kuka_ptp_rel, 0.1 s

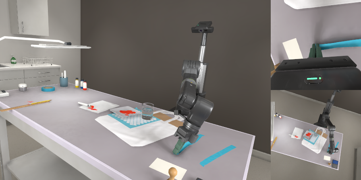R joints -20 67 30 160 -80 122, 758 233 18, 16 -30 -94, -97 13 -21, 1. Torso joints 453. Camera 1458 490 450, -79 -57 -23, -59 80 7

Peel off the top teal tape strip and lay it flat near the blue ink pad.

GRIP(13.4)
